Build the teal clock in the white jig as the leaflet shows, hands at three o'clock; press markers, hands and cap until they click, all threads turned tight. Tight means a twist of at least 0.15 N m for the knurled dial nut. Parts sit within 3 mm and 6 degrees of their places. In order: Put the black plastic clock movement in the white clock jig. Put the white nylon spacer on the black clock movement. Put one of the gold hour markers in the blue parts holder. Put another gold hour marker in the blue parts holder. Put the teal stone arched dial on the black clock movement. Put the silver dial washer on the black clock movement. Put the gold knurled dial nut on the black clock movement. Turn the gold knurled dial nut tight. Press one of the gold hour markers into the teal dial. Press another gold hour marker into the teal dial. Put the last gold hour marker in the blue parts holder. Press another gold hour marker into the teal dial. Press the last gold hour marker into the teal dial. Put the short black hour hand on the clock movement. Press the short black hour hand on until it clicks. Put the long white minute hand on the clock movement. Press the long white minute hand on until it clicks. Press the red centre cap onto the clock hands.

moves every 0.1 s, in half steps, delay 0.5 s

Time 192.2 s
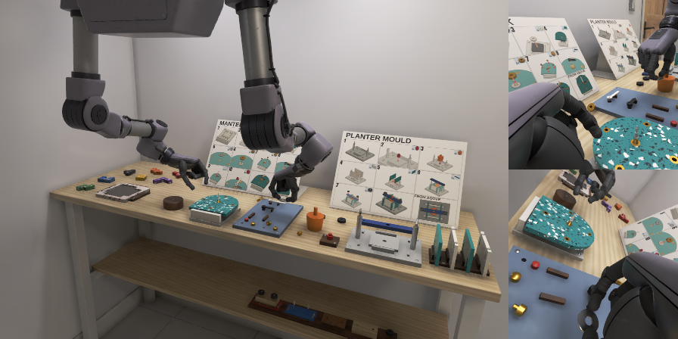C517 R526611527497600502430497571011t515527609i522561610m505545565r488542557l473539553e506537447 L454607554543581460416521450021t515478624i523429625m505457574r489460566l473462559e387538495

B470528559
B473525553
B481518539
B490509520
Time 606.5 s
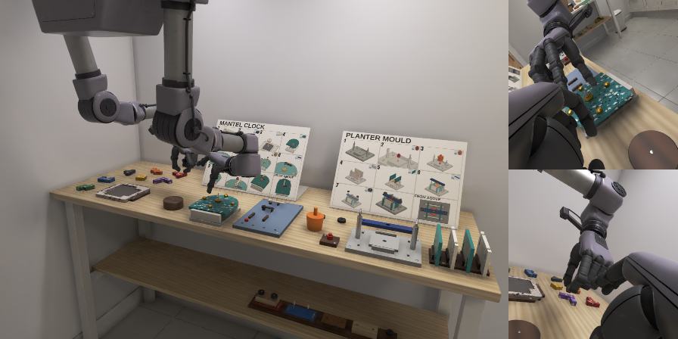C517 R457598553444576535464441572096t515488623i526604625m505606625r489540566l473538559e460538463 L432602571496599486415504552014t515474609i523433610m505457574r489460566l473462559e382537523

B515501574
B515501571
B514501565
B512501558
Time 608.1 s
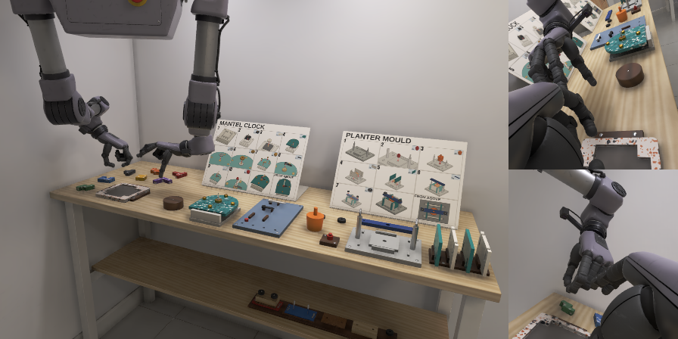C517 R404598583435576493427441534096t515488623i526604625m505606625r489540566l473538559e463538511 L374602581506599486401504489014t515474609i523433610m505457574r489460566l473462559e364537513

R554506481507484492500t500512501i499491500m500491500
R567508477508480491500t500511500i499490500m500489500
R577510474510478487500i499491499m500489500
R583512471510476487500i499491500m500489500
R586512470510474487500t500488498i499490500m500489500
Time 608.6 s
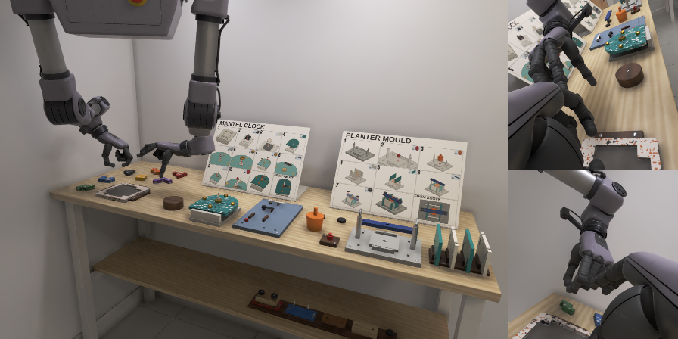C517 R406598582436577493426441532096t515490624i526603625m505605625r489540566l473538559e465538510 L374602581506599486401504489014t515474609i523433610m505457574r489460566l473462559e365537513

R587512471511474486500i499489500m500489500
R583512471511474486500i499489500m500489500
R585512467508474486500i499489500m500489500
R586510470508476486500i499489500m500489500
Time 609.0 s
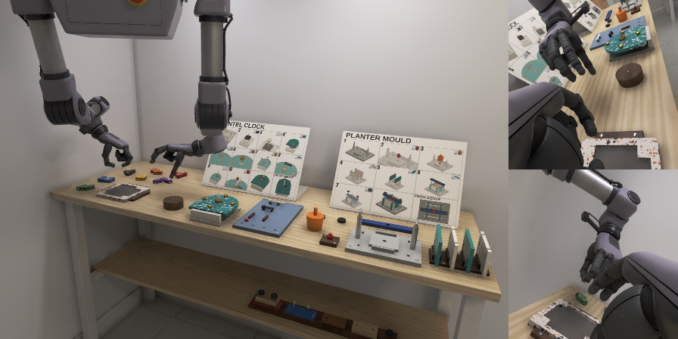C517 R421600576444582489418446517072t515504625i524590625m505592625r489540566l473538559e475539509 L374602581506599486401504489014t515474609i523433610m505457574r489460566l473462559e364537513

R586512470511476486500i499495500m500495500
R584512469511474486500i500496500m500495500
R585512467511474486500t500506501i500498499m500498499
R586512470511474486500t500502500i500498500m500498500
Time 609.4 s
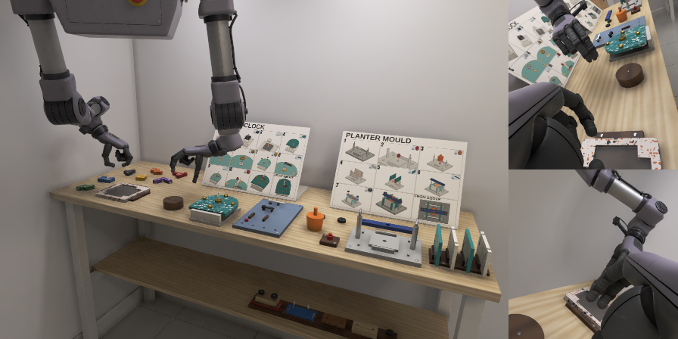C517 R440603570455588486411454496071t515492624i523577626m505578626r489540566l473538559e486537508 L374602581506599486401504489014t515474609i523433610m505457574r489460566l473462559e364537513

R586512470509474485500t500504500m500498500
R585512467508474486500t500505499
R584514469510476487500t500509500m500499500
R585514467511474486500t500510500
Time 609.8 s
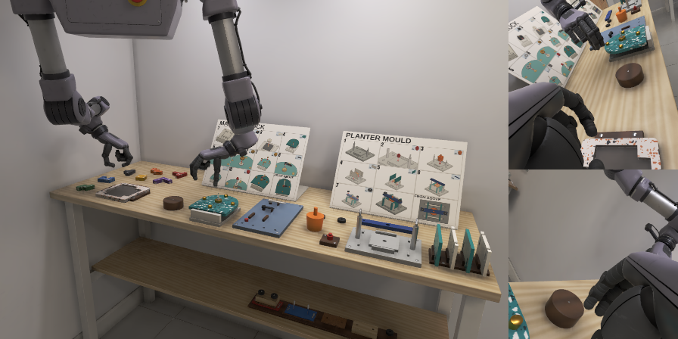C517 R459606563467594487409465476062t515492624i522569626m505570626r489540566l473538559e496535506 L374602581506599486401504489014t515474609i523433610m505457574r489460566l473462559e364537513

R585514467511474486500t500511500
R584516469511474486500t500511500
R584516469509476485500t500512500
R576518471508478486500t500512500
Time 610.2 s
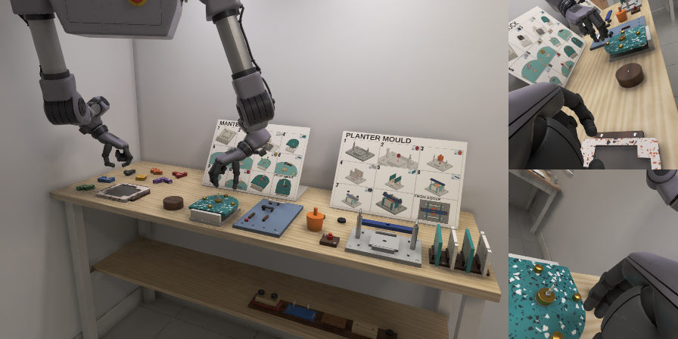C517 R478609556479597489413476457054t515499624i522567626m505567625r489540566l473538559e505532504 L374602581506599486401504489014t515474609i523433610m505457574r489460566l473462559e364537513

R567518475509480489500t500512500
R551516482508484491500t500504499i500498499m500498499
R534512486504490493500t500510498i500495498m500495498r500500498l500500498
R516506493t500502500i500501500m500501500r500500501l500499500
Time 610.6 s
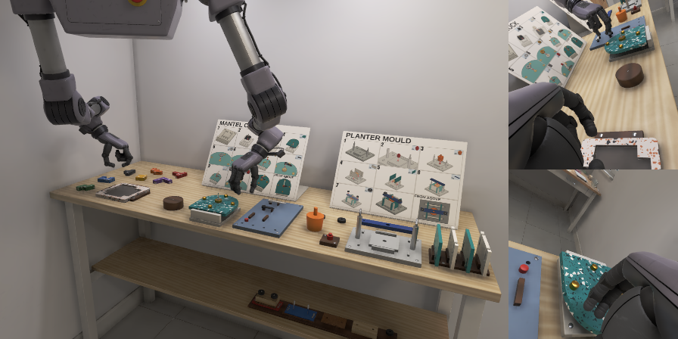C517 R497612550491599495421490439041t515512624i522567626m505567625r489540566l473538559e512528500 L374602581506599486401504489014t515474609i523433610m505457574r489460566l473462559e364537513

R505502499501498498500t500502500i500501500m500501500r500500501l500500501
Rt500506499i500498500m500498500r500500499l500500499
Rt500500501i500501501m500501501r500500499l500501500
Rt500503500i500499500m500499500
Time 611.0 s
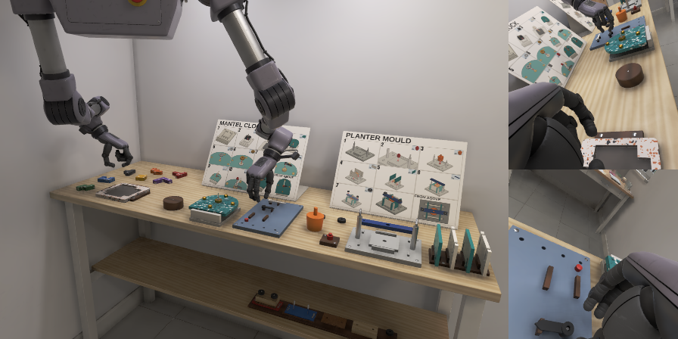C517 R511616544499600500430499429027t515524624i522565625m505565624r489540566l473538559e515526498 L374602581506599486401504489014t515474609i523433610m505457574r489460566l473462559e364537513

R500510500t500497501i500503501m500503501r500500501l500500501
R498520499i500502500
R496520500
R498516499
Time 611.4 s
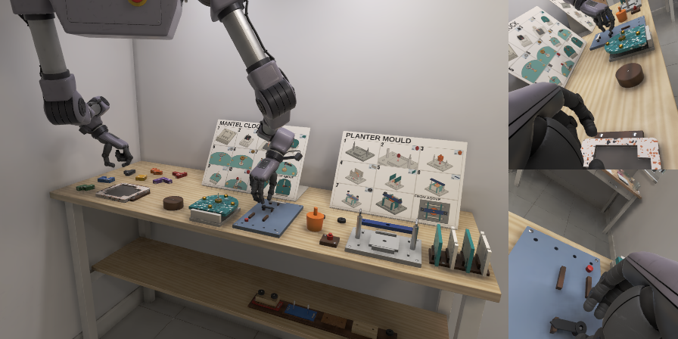C517 R512616544500600500431500428021t515529623i522564625m505565624r489540565l473538559e515526498 L374602581506599486401504489014t515474609i523433610m505457574r489460566l473462559e365537513

R500514500
R500512500
hold
hold
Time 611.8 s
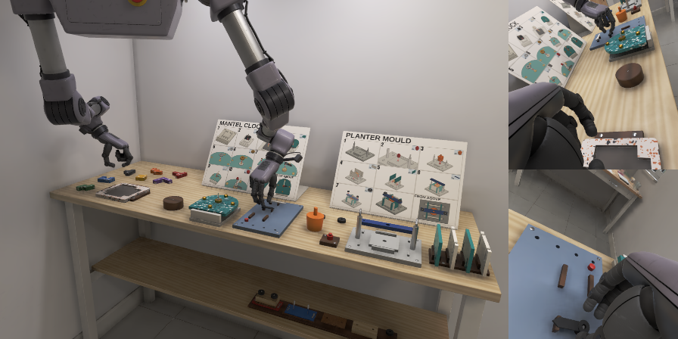C517 R512619544500600500430500428025t515527624i522567625m505567625r489540566l473538559e513527500 L374602581506599486401504489014t515474609i523433610m505457574r489460566l473462559e365537513

R500500500
Rt500504500i500496500m500496500
Rt500505500i500495500m500495500
Rt500505500i500495500m500494500
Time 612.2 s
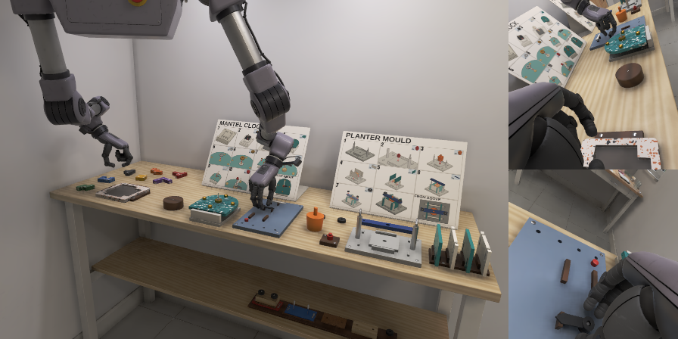C517 R512622544500600500431500428026t515527624i522567625m505567625r489540566l473538559e511528501 L374602581506599486401504489014t515474609i523433610m505457574r489460566l473462559e365537513

Rt500504500i500495500m500494500
Rt500504500i500495500m500494500
Rt500504500i499495500m500494500
Rt500504500i499494500m500494500
Rt500501499i500499499m500498499
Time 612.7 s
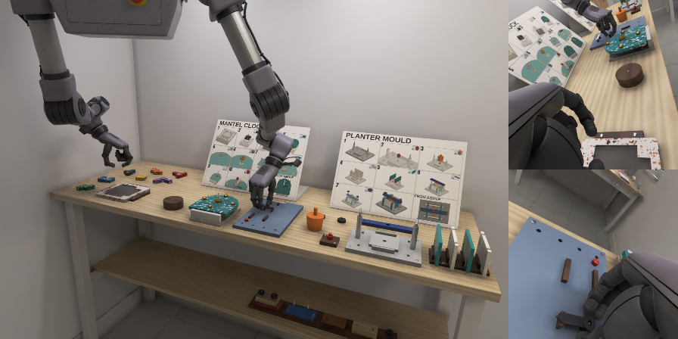C517 R512622544500600500431500428018t515530624i522564625m505563626r489540566l473538559e511528501 L374602581506599486401504489014t515474609i523433610m505457574r489460566l473462559e365537513

Rt500506498i500497499m500498498r500500499l500500499
Rt501510497i500496498m500497497r500500497l500500497
hold
Rm500496498r500500497
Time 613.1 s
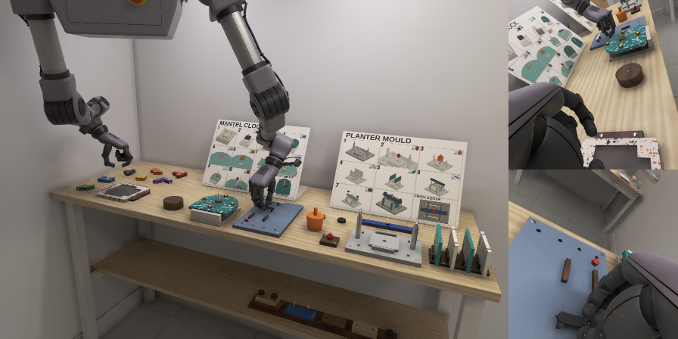C517 R512622544500600500431500428010t515533625i521559626m505557626r489540566l473538559e511528501 L374602581506599486401504489014t515474609i523433610m505457574r489460566l473462559e365537513

Rr500500497l500500498
Rl500500498
Rr500500497l500500498
R500496500r500501497l500501498
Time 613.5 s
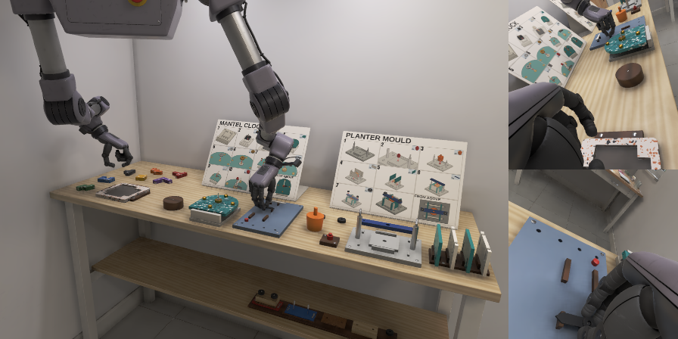C517 R512622544500600500431500428008t515535624i521558625m505557625r489540564l473538558e511528501 L374602581506599486401504489014t515474609i523433610m505457574r489460566l473462559e365537513

R500490500
R500484500t500508498r500501498l500501498
R500482500
R498478499r500501498l500501498
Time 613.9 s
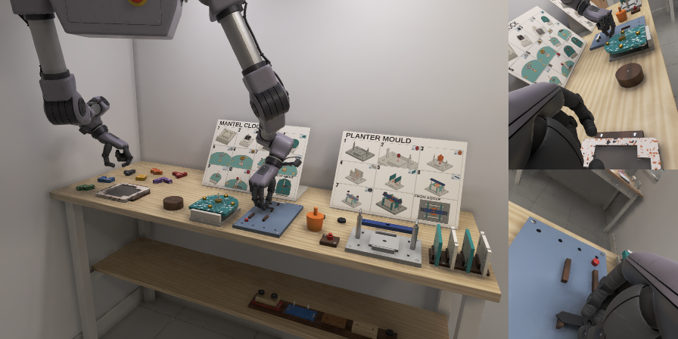C517 R512622544500600500431500428008t515535624i521558625m505557625r489540560l473538555e511528501 L374602581506599486401504489014t515474609i523433610m505457574r489460566l473462559e365537513

R494472499
R475466499
R445468498
R420470497
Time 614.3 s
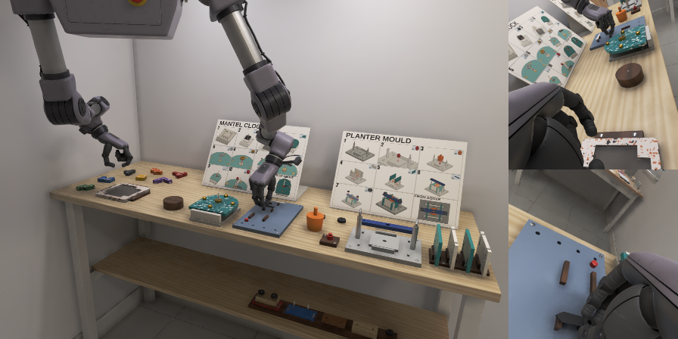C517 R512619544500600500431500428008t515535624i521558625m505557625r488541558l473539553e513527499 L374602581506599486401504489014t515474609i523433610m505457574r489460566l473462559e365537513

R405468494
R403464495
R403466495
R407472495
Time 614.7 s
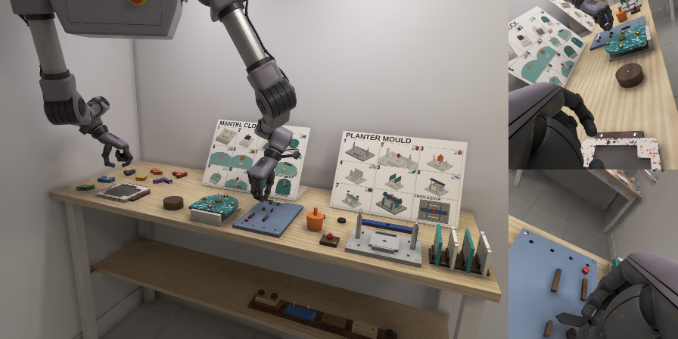C517 R508613544500600500431501428008t515535624i521558625m505557625r488542556l472540551e514526494 L374602581506599486401504489014t515474609i523433610m505457574r489460566l473462559e364537513

R419486495499502502500
R441502497
R469518498
R487520499
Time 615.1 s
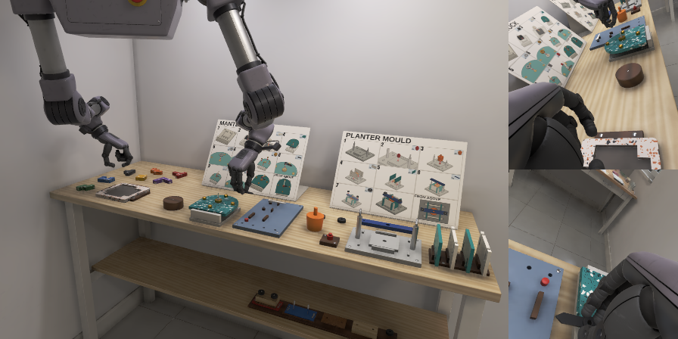C517 R488606543500600501431501428008t515535624i521558625m505557625r488542556l472540551e500530488 L374602581506599486401504489014t515474609i523433610m505457574r489460566l473462559e365537513

R496512500
hold
hold
hold
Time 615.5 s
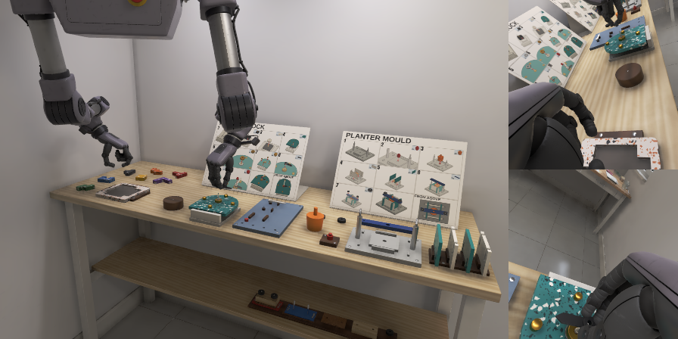C517 R472605542500600500430500429008t515535624i521558625m505557625r488542556l472540551e486534486 L374602581506599486401504489014t515474609i523433610m505457574r489460566l473462559e365537513

R500504500499500497500
R500510500500498496500t502508497i500495498m500496499r500501500l500501499
R499512502
R500510500
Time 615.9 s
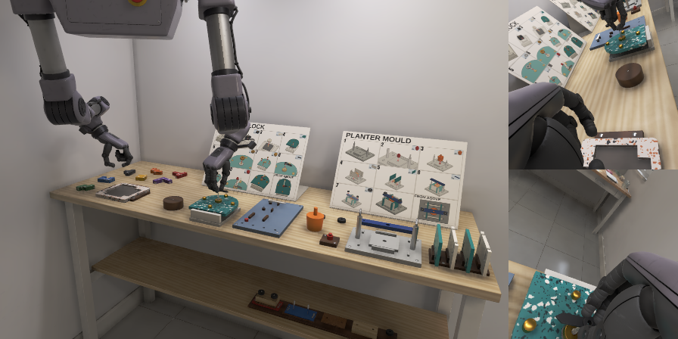C517 R472606542499600500430500429008t515535624i521558625m505557625r488542556l472540551e485534487 L374602581506599486401504489014t515474609i523433610m505457574r489460566l473462559e365537513

R500508500
R500510500
R500510500
R500510500
R500510500
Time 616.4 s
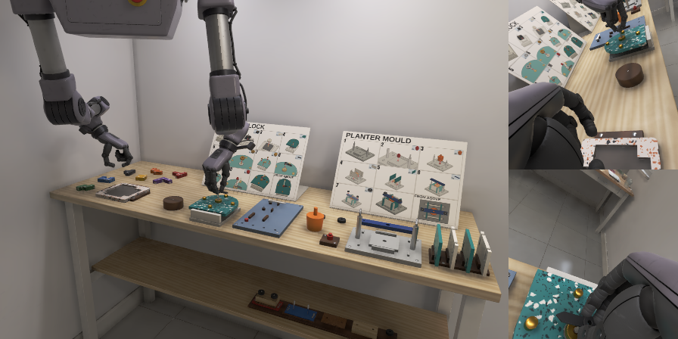C517 R472608542501600500430501428008t516535624i521558625m505557626r488543556l472540550e483535487 L374602581506599486401504489014t515474609i523433610m505457574r489460566l473462559e365537513

R500508500
R500504500
R502502501501500498500
Rt500508498
